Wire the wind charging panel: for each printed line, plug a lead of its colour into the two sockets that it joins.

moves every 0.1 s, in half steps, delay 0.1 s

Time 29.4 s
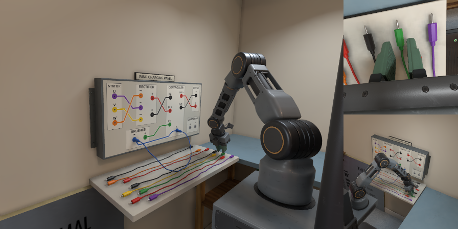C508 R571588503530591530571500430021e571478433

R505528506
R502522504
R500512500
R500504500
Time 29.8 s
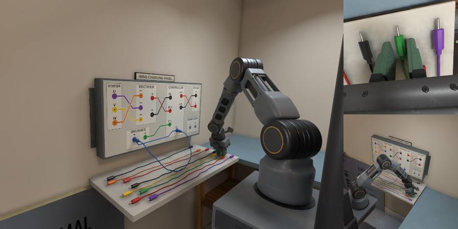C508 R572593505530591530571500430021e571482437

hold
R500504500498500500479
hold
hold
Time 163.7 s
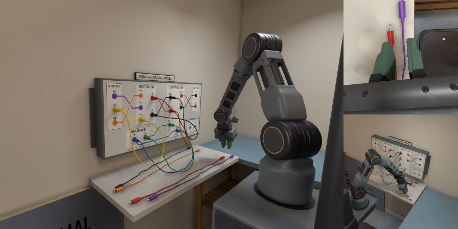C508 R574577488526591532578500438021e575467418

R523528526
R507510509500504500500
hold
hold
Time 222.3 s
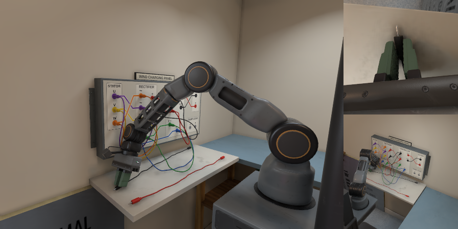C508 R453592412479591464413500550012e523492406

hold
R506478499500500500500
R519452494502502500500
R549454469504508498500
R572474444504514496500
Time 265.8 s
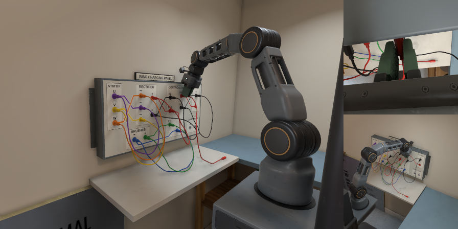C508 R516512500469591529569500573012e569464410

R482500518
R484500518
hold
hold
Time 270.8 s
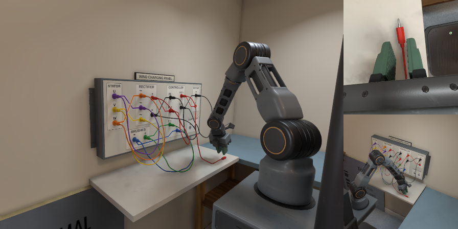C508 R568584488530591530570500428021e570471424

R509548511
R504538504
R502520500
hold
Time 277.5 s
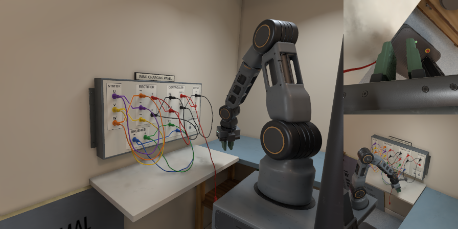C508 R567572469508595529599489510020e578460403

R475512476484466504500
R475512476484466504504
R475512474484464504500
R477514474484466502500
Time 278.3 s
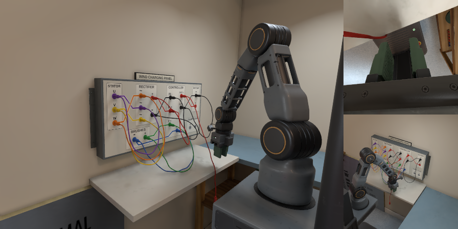C508 R556579459496600507582499557028e575462408

R483526490496486496500
hold
R500500500
hold
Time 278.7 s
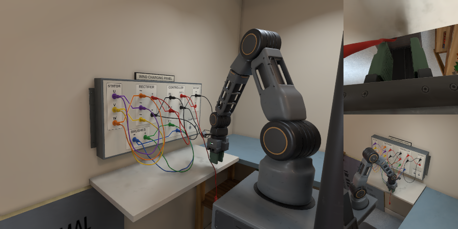C508 R552585457498600502575500567031e571464412

hold
hold
hold
hold
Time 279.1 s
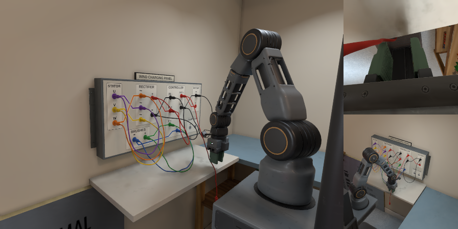C508 R552584457498600502575500566031e571464412

hold
R493512495500500500497
R489524489500500500494
R489530489
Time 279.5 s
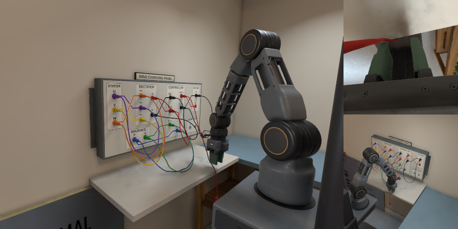C508 R552586456498600502575500566031e571464413

R495530492
R500528496
R500526500500500500496
R500516500
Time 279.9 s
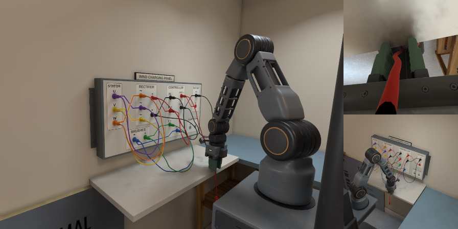C508 R551593455498600502575500566021e568468418

hold
hold
R500500500500500500480
hold
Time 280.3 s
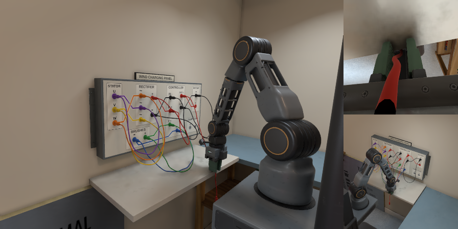C508 R551594455498600502575500566016e568468418

hold
hold
hold
hold
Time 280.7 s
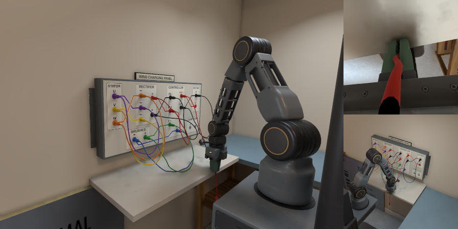C508 R551594455498600502575500566003e567468419

hold
R502472502500502500500
R506444503500504500500
R511428505500506500500
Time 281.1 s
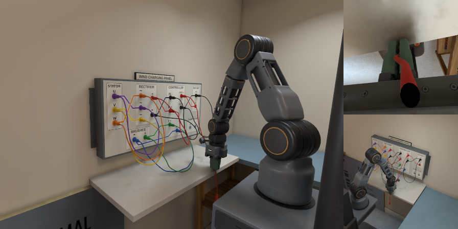C508 R551590455498600502575500566003e568467417

R513428507500508500500
R515428512500508500500
R522428520500510500500
R529432529500512500500
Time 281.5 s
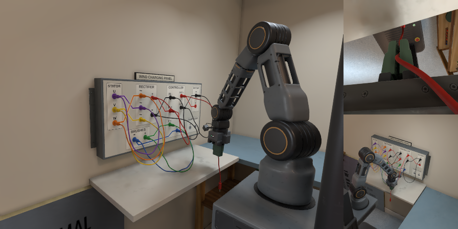C508 R554574457498600503579500561003e574461405

R534436537500514500500
R538438540502514500500
R539438542502514500500
R539440542500514500500
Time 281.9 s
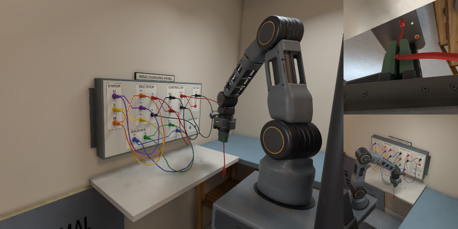C508 R561560465497600504585500553003e579458399

R537440542500514500500
R535444545502516500500
R531452547502516500500
R520468554504514500500
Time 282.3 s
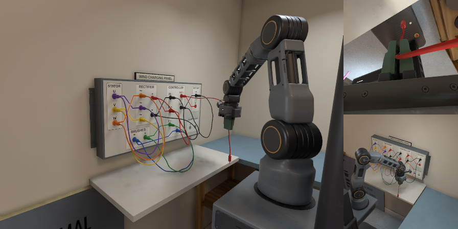C508 R570547476497600504591501542003e582458399

R510482559504512500500
R504494560504512502500
R502498558504512502500
R500498558506512501500
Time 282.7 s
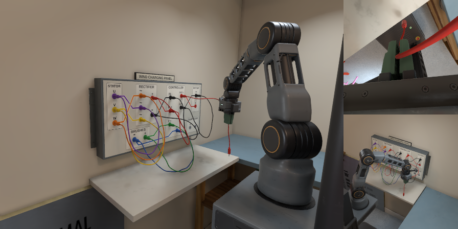C508 R571544487497600507594500534003e581460405

R500498558506510501500
R502498556504510502500
R501498550504510502500
R501498530
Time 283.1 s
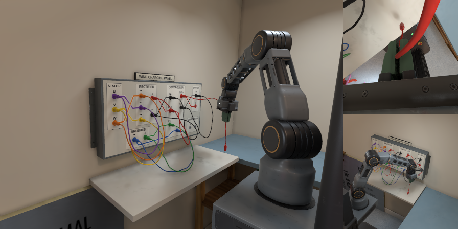C508 R571544499497599510596500527003e581464414

R499500510502502500500
hold
R500500500
hold
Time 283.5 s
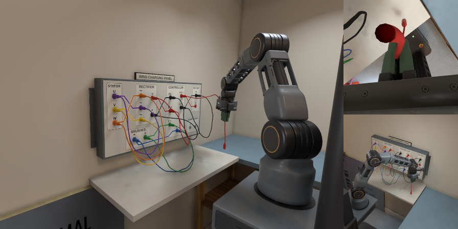C508 R571544502497599512597500525003e581465417

hold
hold
hold
hold
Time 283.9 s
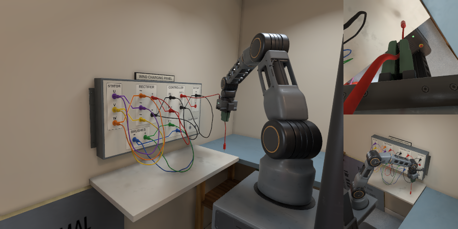C508 R571544502497599512597500525003e581465417

hold
hold
hold
hold
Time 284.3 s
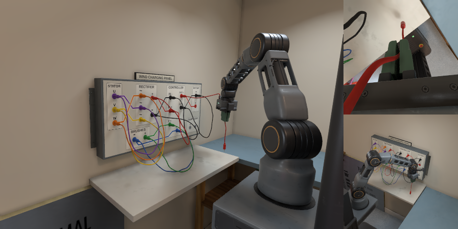C508 R571544502497599512597500525003e581465417

hold
hold
hold
hold
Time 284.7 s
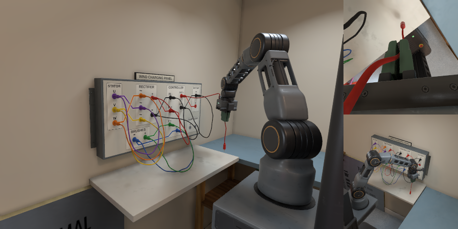C508 R571544502497599512597500525003e581465417

hold
R498520498502502500500
R496542496
R493552493504504502500
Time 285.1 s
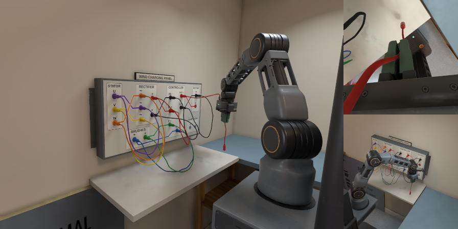C508 R571547501497599512597500524003e581465417

R491550489506504501500
R484546484506504501500
R478542480506506501500
R475538476508508503500
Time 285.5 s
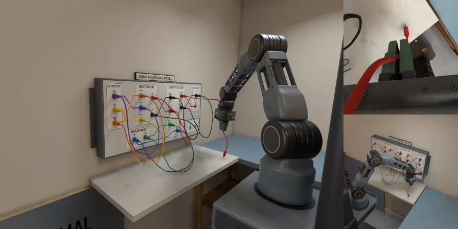C508 R568557499497599516598500521003e580466418

R477536474508508503500
R475536473506506501500
R473538475506506501500
R473538473506506501500
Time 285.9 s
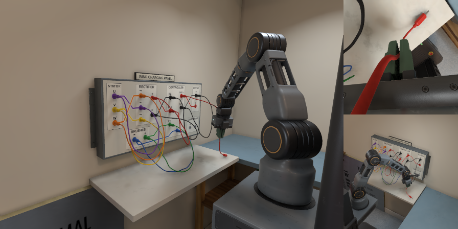C508 R563565493496598522599500516003e578465416

R473536473508506501500
R473536471506506501500
R473538471506506501500
R473538473506506501500
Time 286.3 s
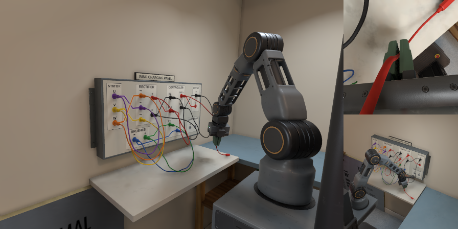C508 R557573487497596527599500511003e575465416

R471536473506506501500
R473534471504506500500
R475534471504504500500
R477530474504504502500
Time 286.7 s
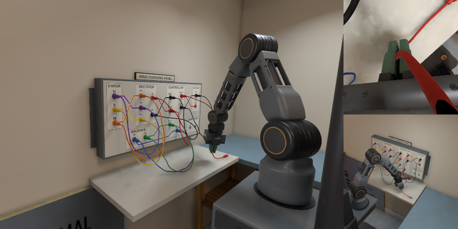C508 R552581481498595531600500507003e571466417

R478526478504506502500
R480526478504506500500
R480524480504504500533
R489514487
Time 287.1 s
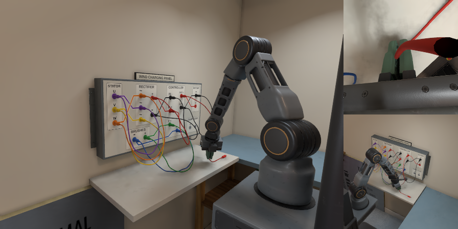C508 R547587476499594534600500504003e567468418

hold
hold
hold
hold
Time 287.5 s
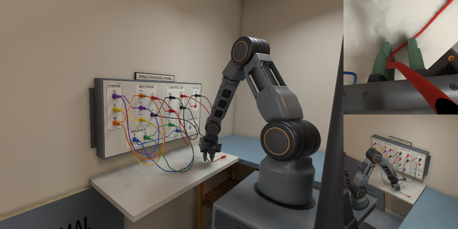C508 R546588475499594534600500503028e566468418

hold
hold
R500496500
R501484494498500500500
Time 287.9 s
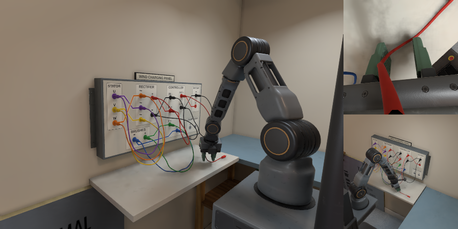C508 R546588475499594534600500503036e566468418

R505470487496502500500
R510456483494504501500
R512452483492506501500
R507468487
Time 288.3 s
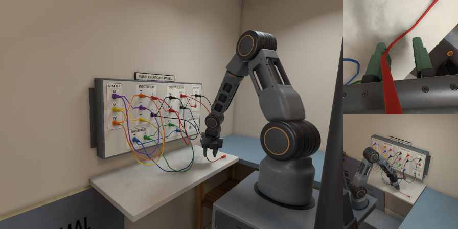C508 R548581472499595531600500501036e569465413

R502488496498502500500
hold
hold
R523492489496510498497
